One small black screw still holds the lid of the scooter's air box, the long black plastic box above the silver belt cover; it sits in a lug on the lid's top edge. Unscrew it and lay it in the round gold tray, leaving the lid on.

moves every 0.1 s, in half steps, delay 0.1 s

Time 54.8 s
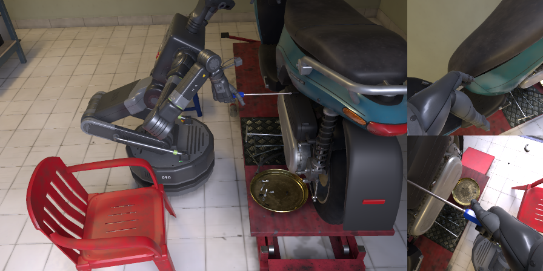C540 R522700558538554575507579439000t563597578i523540573m505538572r492535567l476537556e448704516 L561636643500600500400500502096t515512623i521394624m504394625r487393622l472396602e532631710

R497454506623498489500m500503498l500500497
R499452499621500487500l500500497e469572544
R498454490621500487500r499502495l500501497e476576548
R496458480620500489500l500502498e483580552
R496466472621502490500i501502496l500503499e503614569
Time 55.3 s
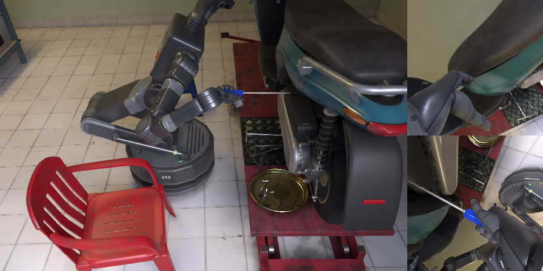C540 R521686558537463585510593536000t563597578i523540573m506537572r492535567l476536553e437719526 L561635643500600500400500502096t515512623i521394624m504394625r487393622l472396602e532630710

R495470466620502489500e542656597
R495478463621500487500e574676630
R495484461620498486500e593666660
R495496461621498487500e597638686
R495504461618500488500e592604700
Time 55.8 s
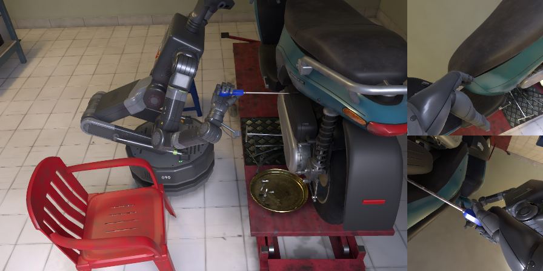C540 R521678546536408513512519598000t563597577i523540573m506538572r491535566l476538553e445754552 L561636643500600500400500502096t515512623i521394624m504394625r487393622l472396602e532630710

R494506468597500490500e569562669
R493504483553500494500e537526594
Re512506529
R499500499
hold
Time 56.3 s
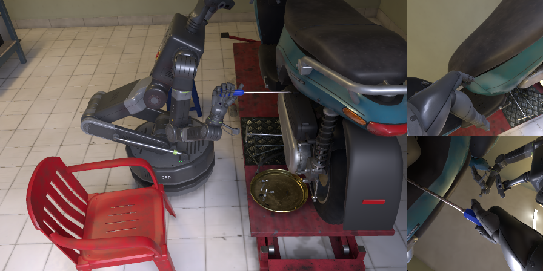C540 R521680539534414463511465593000t563597577i523540573m506538572r491535567l476539552e457768584 L561636643500600500400500502096t515512623i521394624m504394625r487393622l472396602e532630709

hold
hold
R497496503
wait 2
R497496503
R496496502
R496496499
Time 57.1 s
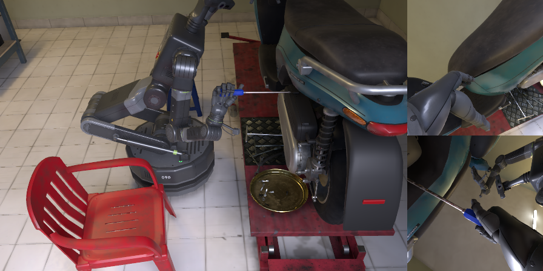C540 R521680539534413464511465593000t563597577i523540573m506538572r491535567l476539552e457768584 L561636643500600500400500502096t515512623i521394624m504394625r487393622l472396602e532630709

R497494495
R497496495
R500496497
hold
R504496501
